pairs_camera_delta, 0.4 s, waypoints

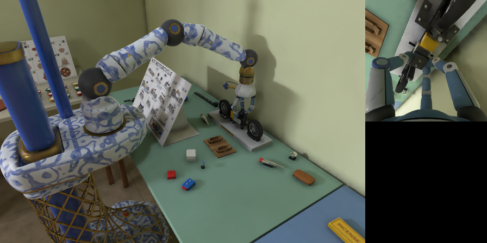R 279 -44 1123, 5 85 53, 85 -31 42, 18, tips 0 -38 146, 5 4 145, -5 4 145. Base. Camera 674, -3 -84 -54

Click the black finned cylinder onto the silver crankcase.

position x=+0 y=+11 z=+7 rotation rx=+0.1 ry=+0.0 rz=-0.1 grip=+7 thumb thumb_x=+0 thumb_y=+25 thumb_z=-8 index index_x=-26 index_y=-16 index_z=-22 middle middle_x=+25 middle_y=-16 middle_z=-22 | base forward=+0 left=+0 turn_left=+0.0
